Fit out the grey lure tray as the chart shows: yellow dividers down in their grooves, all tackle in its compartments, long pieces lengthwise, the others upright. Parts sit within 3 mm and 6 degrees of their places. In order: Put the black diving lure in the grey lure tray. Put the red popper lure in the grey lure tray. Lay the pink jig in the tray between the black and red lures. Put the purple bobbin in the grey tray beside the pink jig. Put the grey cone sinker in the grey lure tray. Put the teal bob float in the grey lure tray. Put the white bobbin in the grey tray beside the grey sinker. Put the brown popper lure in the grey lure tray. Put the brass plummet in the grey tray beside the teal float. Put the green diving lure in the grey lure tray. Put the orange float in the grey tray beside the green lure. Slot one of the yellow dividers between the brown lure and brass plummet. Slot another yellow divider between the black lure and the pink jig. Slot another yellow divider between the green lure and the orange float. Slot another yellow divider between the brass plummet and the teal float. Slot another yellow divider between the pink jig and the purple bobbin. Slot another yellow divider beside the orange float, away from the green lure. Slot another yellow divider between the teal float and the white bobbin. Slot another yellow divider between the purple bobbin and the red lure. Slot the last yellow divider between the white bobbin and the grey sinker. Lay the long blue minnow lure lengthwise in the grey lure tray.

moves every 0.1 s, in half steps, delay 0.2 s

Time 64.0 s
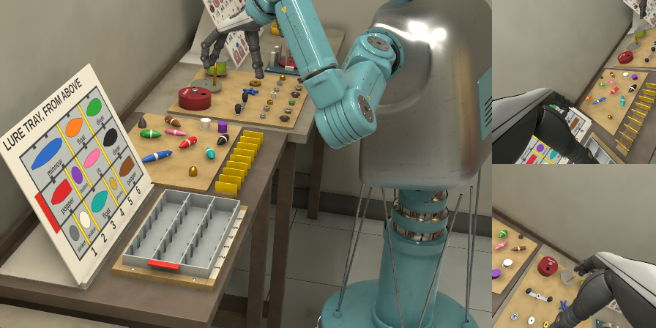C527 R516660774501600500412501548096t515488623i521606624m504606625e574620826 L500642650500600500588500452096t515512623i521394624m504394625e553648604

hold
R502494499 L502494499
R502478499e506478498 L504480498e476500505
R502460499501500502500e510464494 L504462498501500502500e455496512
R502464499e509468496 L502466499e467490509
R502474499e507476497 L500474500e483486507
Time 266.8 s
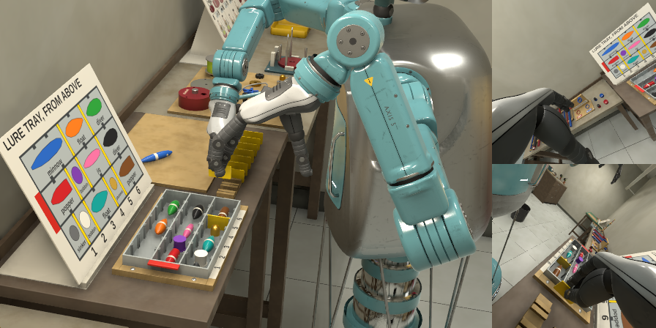C527 R493699647498600492479492403000t515541624i521554625m504554625e521630741 L513624504500600500600500500096t515512623i521394624m504394625e571637488

R462506407
R467512425
R475516445
R486520471
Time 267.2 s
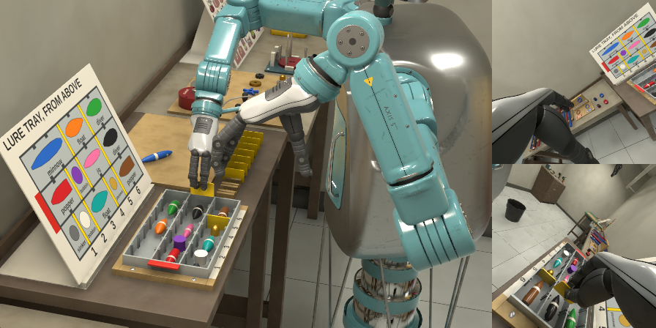C527 R485700627499600492479492403000t515541624i521554625m504554625e505631724 L513624504500600500600500500096t515512623i521394624m504394625e571637488

R494520490
R499514498
hold
hold
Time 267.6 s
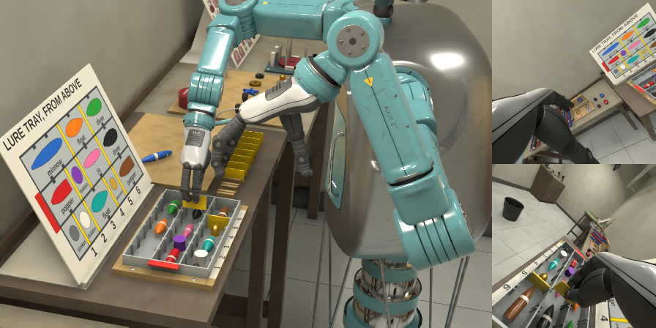C527 R483703621498600492479492403000t515541624i521554625m504554625e501634716 L513624504500600500600500500096t515512623i521394624m504394625e571637488

hold
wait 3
R497500499500496504500
R497502497499492507500
R499504498499494507500
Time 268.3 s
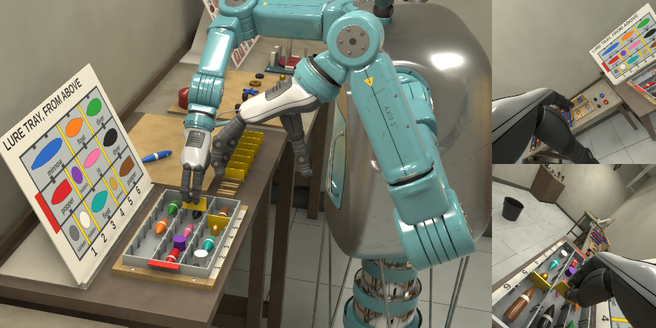C527 R483704621498600492479492403000t515541624i521554625m504554625e501635716 L513624504500600500600500500096t515512623i521394624m504394625e571637488

R500504500
R500504500
R500506500
R500510500
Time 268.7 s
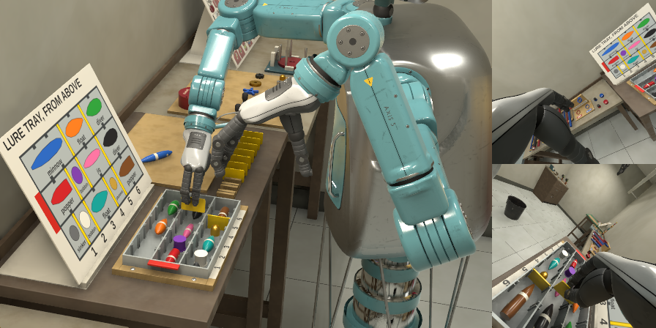C527 R482704621494599491483490402000t515541624i521554625m504554625e501635716 L513624504500600500600500500096t515512623i521394624m504394625e571637488

R500510500
R500506500
hold
hold
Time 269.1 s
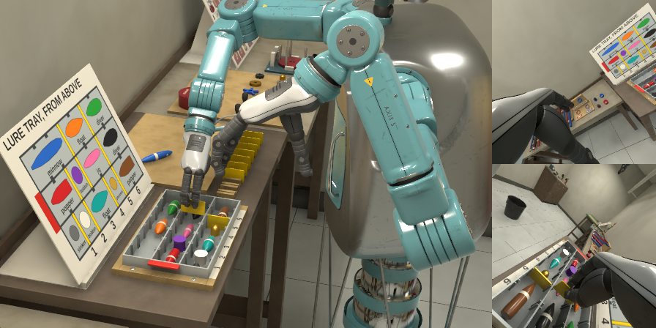C527 R482706621494599491483490402000t515541624i521554625m504554625e501636716 L513624504500600500600500500096t515512623i521394624m504394625e571637488

R500500500
hold
hold
R502502499
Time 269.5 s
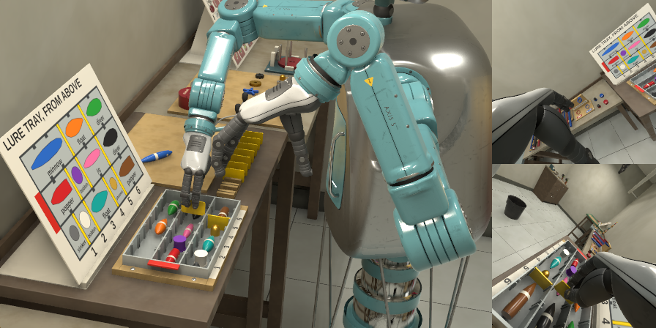C527 R482706621494599491483490402000t515541624i521554625m504554625e501636716 L513624504500600500600500500096t515512623i521394624m504394625e571637488

R502504499
R500502500
hold
hold
hold
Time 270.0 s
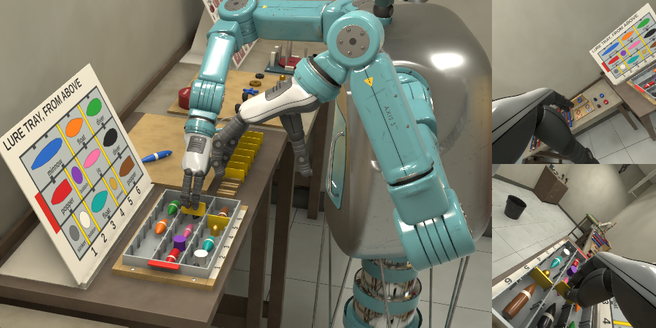C527 R483707621494599491483490402000t515541624i521554625m504554625e502637716 L513624504500600500600500500096t515512623i521394624m504394625e571637488

hold
hold
Rt500510497
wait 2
R500512500
R500524500
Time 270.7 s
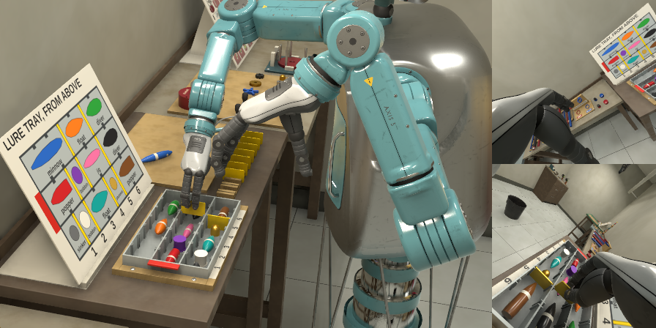C527 R482706621494599491483490402000t515541624i521553625m504554625e502637716 L513624504500600500600500500096t515512623i521394624m504394625e571637488

R500528500
R500524500
R500514500
hold
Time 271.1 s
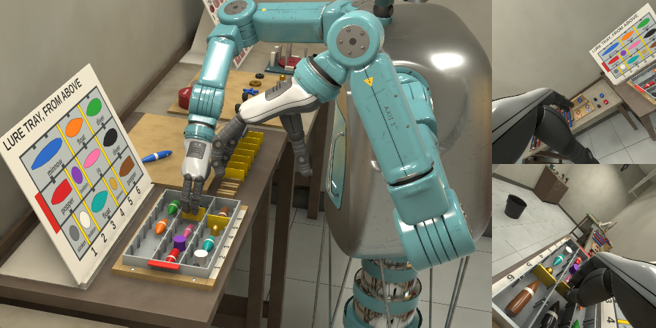C527 R482710621494599491483490402000t515541624i521553625m504554625e502639715 L513624504500600500600500500096t515512623i521394624m504394625e571637488

hold
hold
Rt500505498i500496499m500498499
Rt500501500i500499500m500499500
Rt500499500i500501500m500501500
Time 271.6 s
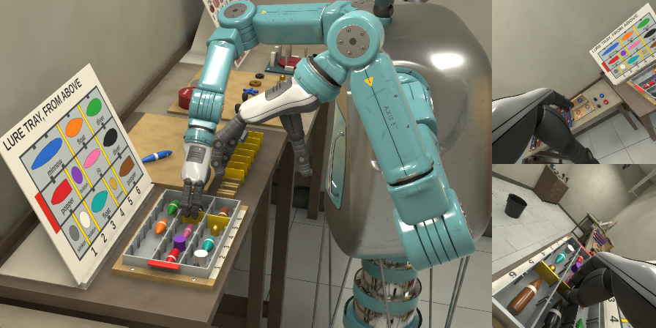C527 R482712621494599491483490402000t515541624i521553625m504554625e502640715 L513624504500600500600500500096t515512623i521394624m504394625e571637488

Rt500499500i500502500m500502500
Rt500498500i500502500m500503500
Rt500497500i500503500m500503500
Rt500495500i500505500m500505500
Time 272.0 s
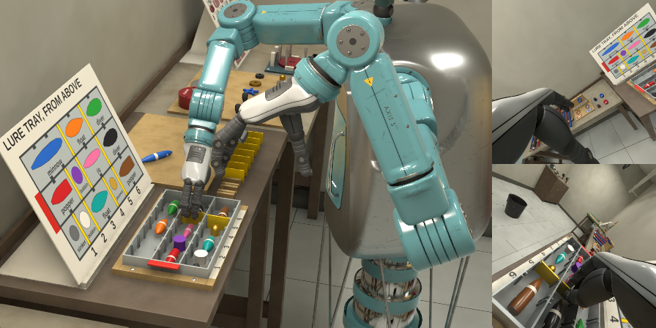C527 R482712621494599491483490402001t515539625i521555626m504555625e502640715 L513624504500600500600500500096t515512623i521394624m504394625e571637488

Ri500504500
Rt500497500
hold
R500494500
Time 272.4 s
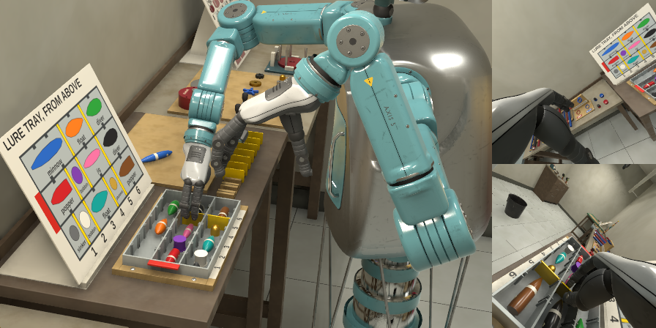C527 R482712621494599491483490402010t515535625i521560626m504560625e502640715 L513624504500600500600500500096t515512623i521394624m504394625e571637488

R500484500e496482502
R503480507
R506484519
R507496523
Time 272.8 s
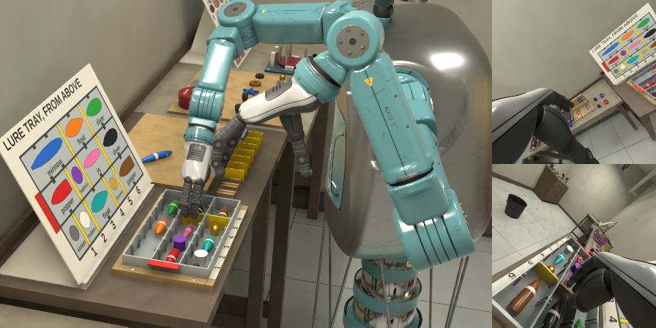C527 R482711621494599491483490402012t515533625i521560626m504561625e501639715 L513624504500600500600500500096t515512623i521394624m504394625e571637488

R503506514
R502508504
R500504500
hold
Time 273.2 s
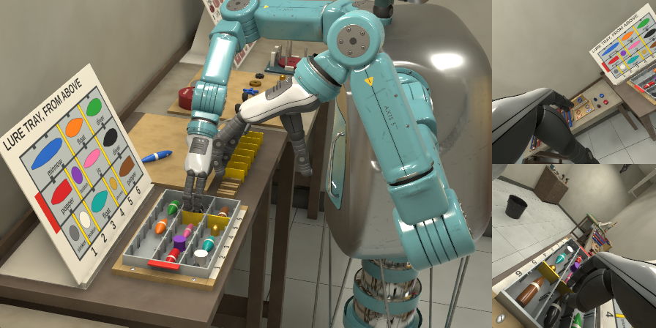C527 R484709625494599491483490402012t515533625i521560626m504561625e503637718 L513624504500600500600500500096t515512623i521394624m504394625e571637488

hold
R502492504t500498500i500502500m500501500
R505480511
R513474536
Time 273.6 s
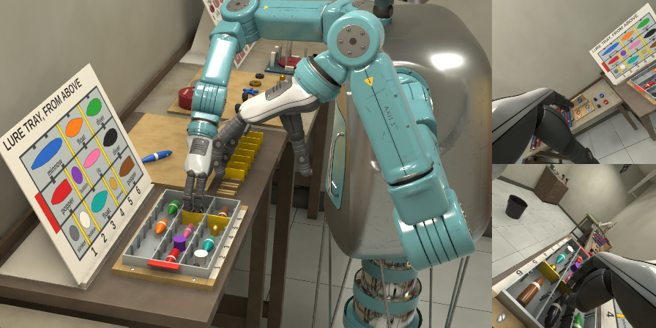C527 R484709625494599491483490402012t515533625i521560625m504561625e503638718 L513624504500600500600500500096t515512623i521394624m504394625e571637488

R523480562501502497500
R532490582
R536496593500502496500
R538498597
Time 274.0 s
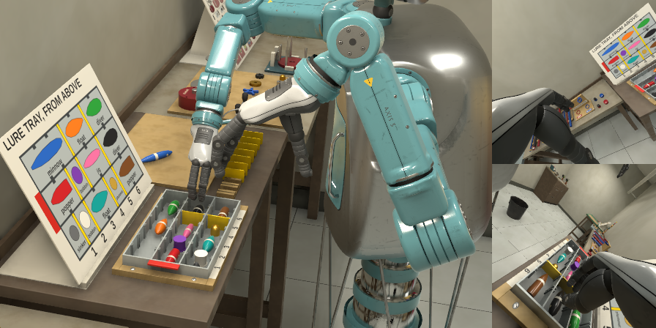C527 R486705632495599491482490402015t515531625i521562625m504562625e507634726 L513624504500600500600500500096t515512623i521394624m504394625e571637488

R538498597501502497500e576478570
R539502594501502497500
R535502591500502496500
R530502578
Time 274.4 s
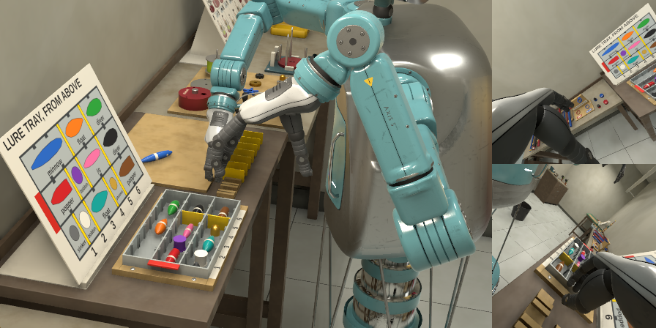C527 R494704652496600491481491402015t515531625i521562625m504562625e522631742 L513624504500600500600500500096t515512623i521394624m504394625e571637488

R523500562501500497500
R516500539
R510500524
hold
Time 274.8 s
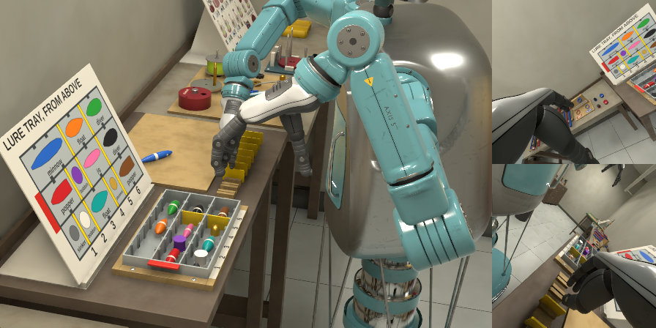C527 R501704669498600491479491403015t515531625i521562625m504562625e539630753 L513624504500600500600500500096t515512623i521394624m504394625e571637488

R500500504
hold
hold
hold
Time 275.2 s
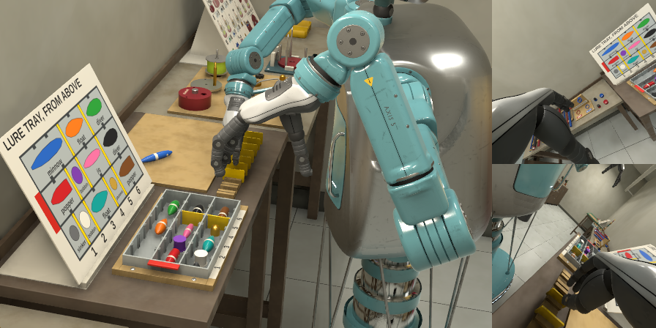C527 R502704672498600491480491403015t515531625i521562625m504562625e543630754 L513624504500600500600500500096t515512623i521394624m504394625e571637488

R500518500502502499500
R499534498t501502500i500498500m500498500
R499538498500502500500t501505499i500497499m501498499
R500530500t500502500i500498500m500499500
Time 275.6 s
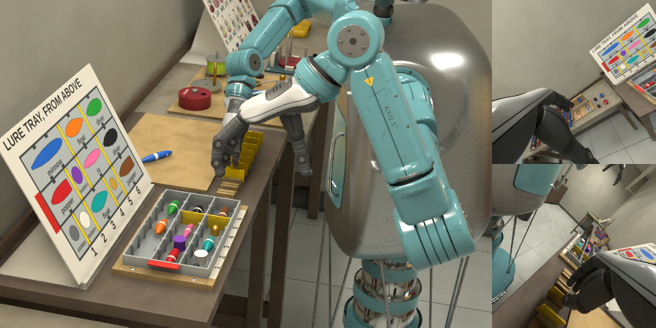C527 R502707672498600492479492403015t515531625i521562625m504562625e542630754 L513624504500600500600500500096t515512623i521394624m504394625e571637488

R500518500
hold
hold
Rt500503500i500497500m500497500
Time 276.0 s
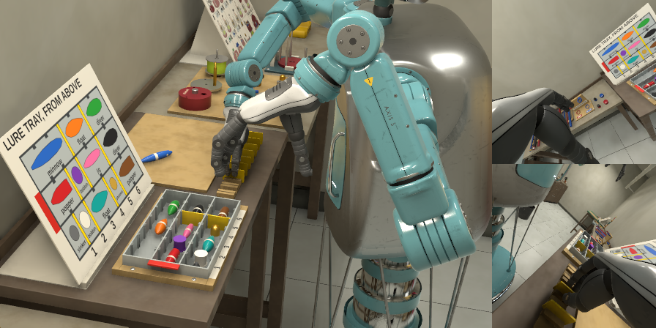C527 R502712672498600492478492403011t515534625i521560625m504560625e540632753 L513624504500600500600500500096t515512623i521394624m504394625e571637488

Rt500505500i500495500m500495500
Rt500505500i500494500m500494500
Rt500505500i500494500m500494500
Rt500505500i500495500m500495500
Rt500503499i500498499m501499499
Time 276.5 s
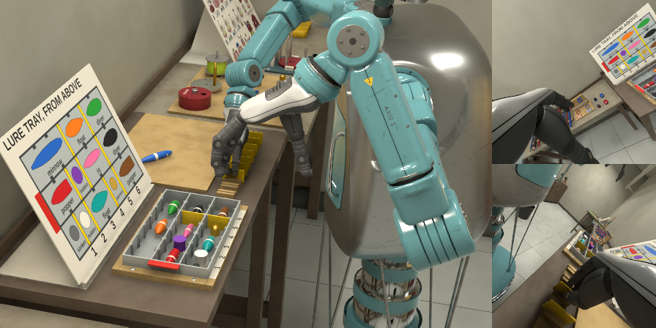C527 R502712672498600492478492403003t515538625i521556626m504556626e540632753 L513624504500600500600500500096t515512623i521394624m504394625e571637488

Rt501508497i500496497m501499498
Rt501512495i499493496m501497497
hold
R500498500i499492497m500495498
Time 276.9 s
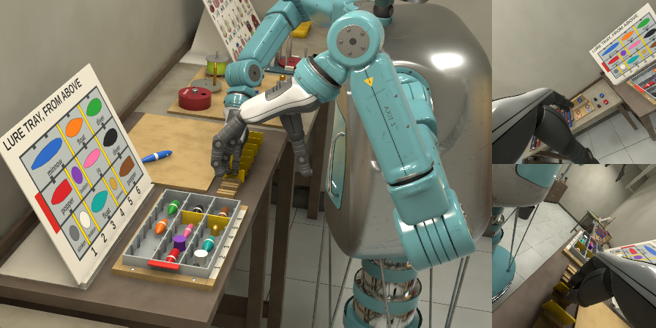C527 R502712672498600492478492403000t515539625i521553626m504554625e540632753 L513624504500600500600500500096t515512623i521394624m504394625e571637488

R500490500
R500480500
R500472500
R498466496
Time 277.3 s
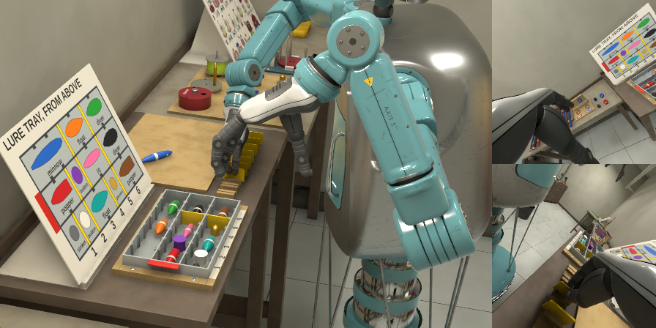C527 R502711672498600492478492403000t515540624i520553625m504553625e540632753 L513624504500600500600500500096t515512623i521394624m504394625e571637488

R485456480e484484493
R470452458e456478481
R456464436e424480462
R446480421
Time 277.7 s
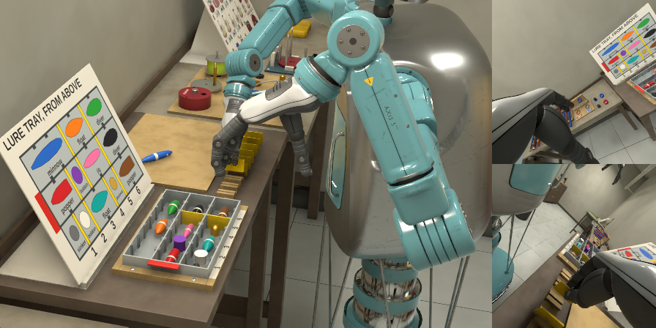C527 R502705671498600492478492403000t515540624i520553625m504553625e540630753 L513624504500600500600500500096t515512623i521394624m504394625e571637488

R440492412
R438496411
R438498413
R438500413e428500419
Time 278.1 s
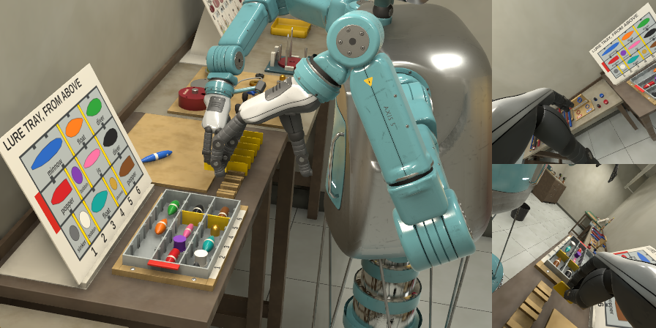C527 R490699654499600492478492403000t515540624i520553625m504553625e522627743 L513624504500600500600500500096t515512623i521394624m504394625e571637488

R440504412e435502416
R442506416e444508417
R450512432e460516430
R462518451e474520446
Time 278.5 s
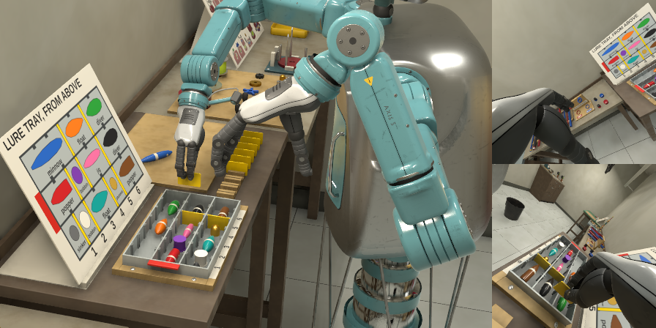C527 R477699636499600492478492403000t515540624i520553625m504553625e506627725 L513624504500600500600500500096t515512623i521394624m504394625e571637488

R480522473498498501500e485518469
R492522490e495514487
Re499506498
hold
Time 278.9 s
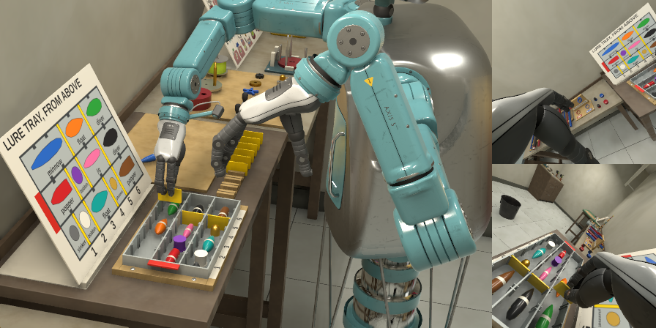C527 R469702624499600492479492403000t515540624i520553625m504553625e500631713 L513624504500600500600500500096t515512623i521394624m504394625e571637488

hold
R500500500
hold
hold
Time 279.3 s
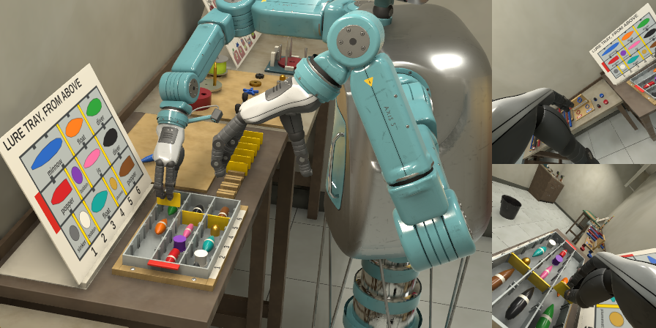C527 R469703624499600492479492403000t515540624i520553625m504553625e500631713 L513624504500600500600500500096t515512623i521394624m504394625e571637488

hold
R499502498502498504500
R498504496503496507500
R498504496
R499504498
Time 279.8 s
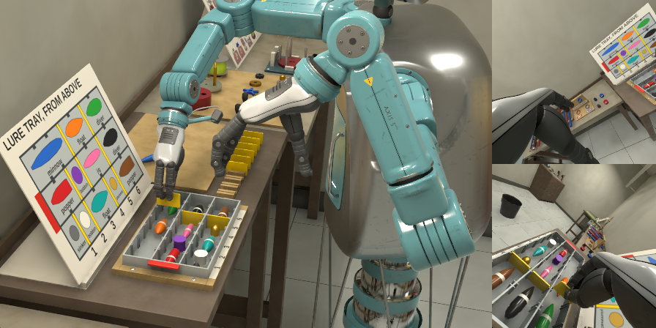C527 R469704624497600492480492402000t515540624i520553625m504553625e500631713 L513624504500600500600500500096t515512623i521394624m504394625e571637488

R500504500
R501506502
R501510502
R500510500
